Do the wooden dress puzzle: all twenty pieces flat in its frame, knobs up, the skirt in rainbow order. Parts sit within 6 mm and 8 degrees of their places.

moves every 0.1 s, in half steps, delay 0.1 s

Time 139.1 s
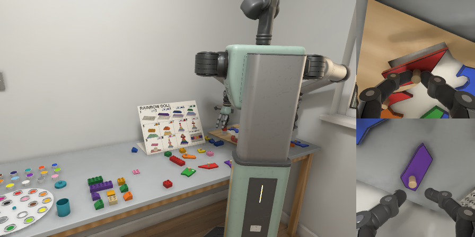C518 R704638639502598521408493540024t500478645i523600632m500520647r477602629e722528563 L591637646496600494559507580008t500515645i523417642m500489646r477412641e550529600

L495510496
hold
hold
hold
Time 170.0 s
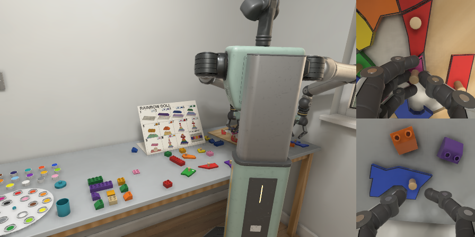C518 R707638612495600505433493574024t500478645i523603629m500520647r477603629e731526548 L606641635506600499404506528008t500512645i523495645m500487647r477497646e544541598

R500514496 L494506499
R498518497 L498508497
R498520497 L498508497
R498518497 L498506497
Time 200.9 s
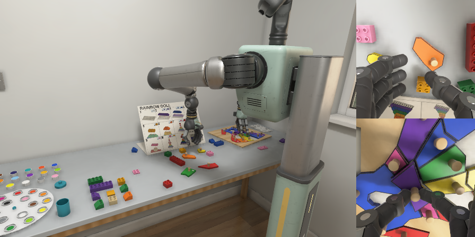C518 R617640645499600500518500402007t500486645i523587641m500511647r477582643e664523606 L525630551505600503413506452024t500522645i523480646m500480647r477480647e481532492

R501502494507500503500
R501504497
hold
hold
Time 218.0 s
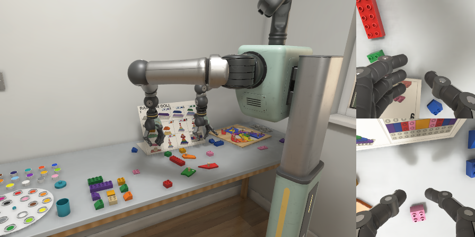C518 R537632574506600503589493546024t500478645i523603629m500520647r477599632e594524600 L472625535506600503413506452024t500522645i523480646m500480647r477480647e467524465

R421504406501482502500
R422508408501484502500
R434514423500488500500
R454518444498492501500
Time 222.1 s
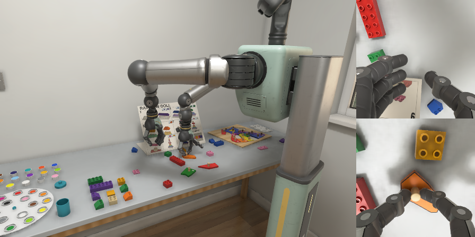C518 R515645548505600504580493560009t500485645i523603629m500512647r477603629e567535575 L472625535506600503413506452024t500522645i523480646m500480647r477480647e467524465

R503484501t500506498i500494505m500491497r500494505
R504462500i500494505r500494505
R507442503500502500500i500493505r500494505
R510432505500508500500i500493505r500494504
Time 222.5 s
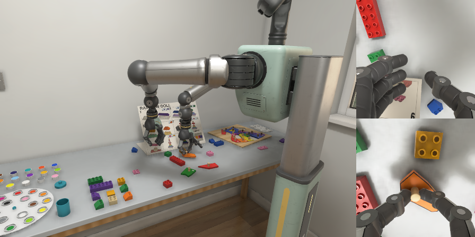C518 R515641549505600504580493560008t500486645i523596635m500511647r477596635e568533576 L472625536506600503413506452024t500522645i523480646m500480647r477480647e467524465

R533446522500526500500i500494504r500497502e530468540
R559470543500548500500i500494503m500491496e551486557
R573490555500564500500i500496502r500497502e562484563
R572496553498572501500i500496502e564486559
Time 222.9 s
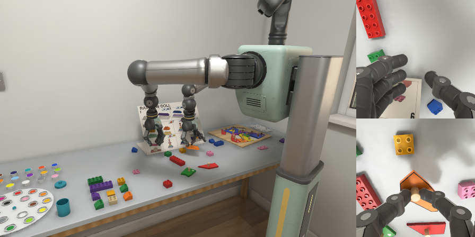C518 R522631553506600503590493543008t500486645i523588640m500512647r477591639e574527585 L472625535506600503413507452024t500522645i523480646m500480647r477480647e467523465

R567498549500574500500i500496502
R561498544499574498500
R558498542499576498500
R555498541500574500500
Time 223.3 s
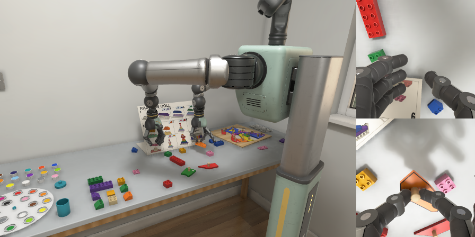C518 R536630564506600499599494490007t500486645i523583643m500511647r477588641e589526597 L472625536506600503413506452024t500522645i523480646m500480647r477480647e467524465

R554500539500574500500
R553500538500574500500
R552500536499574498500
R546498535500574500500
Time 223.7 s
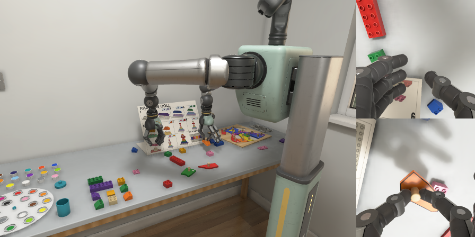C518 R547631573504600496578494438007t500486645i523582643m500511647r477588641e605529605 L472625536506600503413506452024t500522645i523480646m500480647r477480647e467524465

R548498534502574499500
R548498534502574499500
R548498534500574500500e564502511
R548498534500574500500e566498510
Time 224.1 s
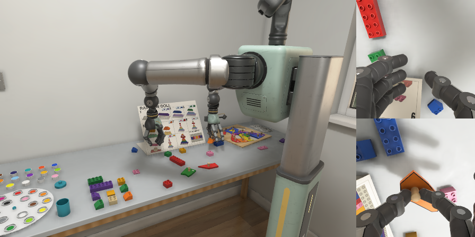C518 R557631581502600494534494406007t500486645i523582643m500511647r477588641e620531609 L472625536506600503413506452024t500522645i523480646m500480647r477480647e467524465

R546498535500574500500
R545500533500574500500
R547498532500574500500
R547498532500574500500
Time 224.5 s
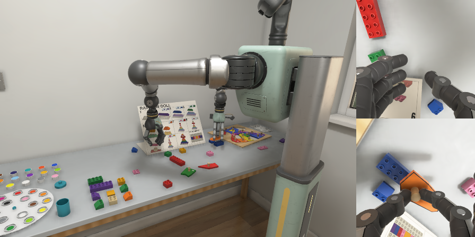C518 R567631589498600494479494402007t500486645i523582643m500511647r477588641e635532610 L472625536506600503413506452024t500522645i523480646m500480647r477480647e467524465

R548498534500574500500
R548500534500574500500
R548500534500574500500e555490493
R549498535500574500500e551490491
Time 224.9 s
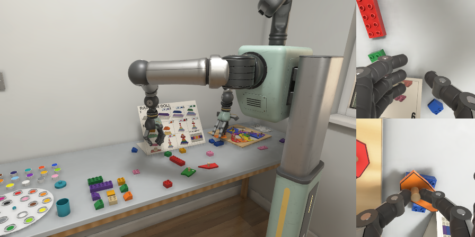C518 R577631596495600496430493429007t500486645i523582643m500511647r477588641e649532609 L472625536506600503413506452024t500522645i523480646m500480647r477480647e467524465

R550498537500574500500
R552498536500574500500
R554498539500574500500
R555498541500574500500
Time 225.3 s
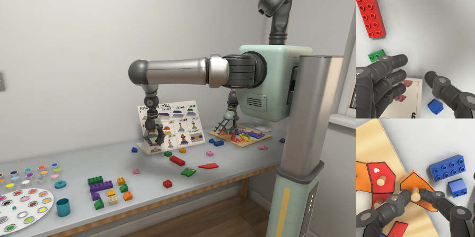C518 R588631605493600499403493477007t500486645i523582643m500511647r477588641e661530606 L472625536506600503413506452024t500522645i523480646m500480647r477480647e467524465

R561500544500574500500
R564502547500574500500
R567508549500570500500
R567516549502564499500
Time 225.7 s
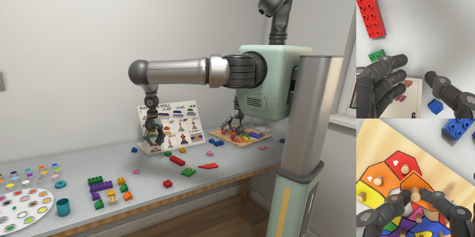C518 R601631615493600502405493532007t500486645i523582643m500511647r477588641e673529602 L472625536506600503413506452024t500522645i523480646m500480647r477480647e467524465

R550528534502546499500
R523540514500522500500
R506536501500506500500
R499520498
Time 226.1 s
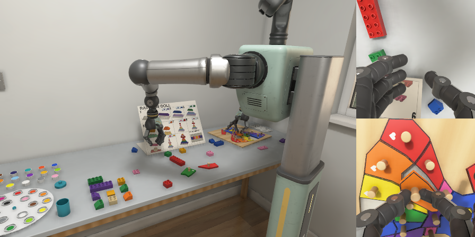C518 R612637623495600504422493562007t500486645i523582643m500511647r477588641e678529600 L472625536505600503413506452024t500522645i523480646m500480647r477480647e467524465

R499506498
hold
hold
hold
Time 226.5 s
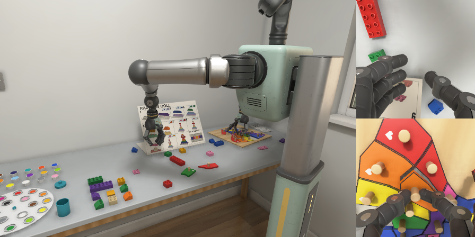C518 R612640623495600504422493562007t500486645i523582643m500511647r477588641e677530600 L472625536506600503413506452024t500522645i523480646m500480647r477480647e467524465

hold
hold
R498498497500502500500
R497498495
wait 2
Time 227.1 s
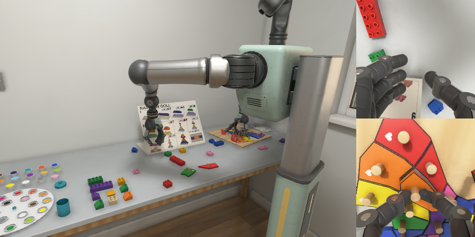C518 R611641623495600504423493563007t500486645i523582643m500511647r477588641e676531600 L472625536506600503413506452024t500522645i523480646m500480647r477480647e467524465

hold
R501496494504502507500
R501496494509506513500
R506498494508504516500
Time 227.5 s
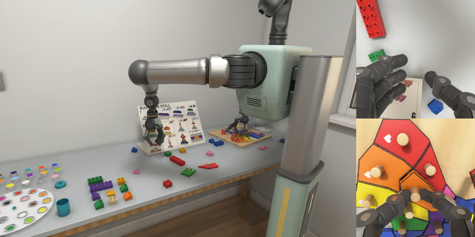C518 R611640622492599506424489564007t500486645i523582643m500511647r477588641e678530599 L472625536506600503413506452024t500522645i523480646m500480647r477480647e467524465

R505500497504502514500
R503502498503500508500
R501504497
hold
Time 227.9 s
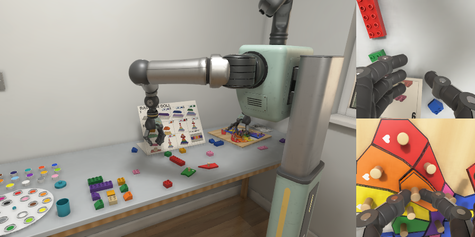C518 R612641622484598510425481564007t500486645i523582643m500511647r477588641e683528596 L472625536505600503413506452024t500522645i523480646m500480647r477480647e467524465

R499500498
R501498497
R502498496
R502498496500502500500
R500498496
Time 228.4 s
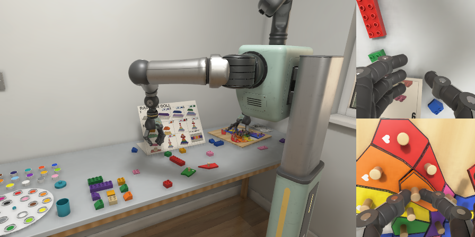C518 R612641622484598510425481564007t500486645i523582643m500511647r477588641e684529596 L472625536506600503413506452024t500522645i523480646m500480647r477480647e467524465

R498498497500500496500
R497498499497500492500
R497498499499500491500
R497500499499500491500
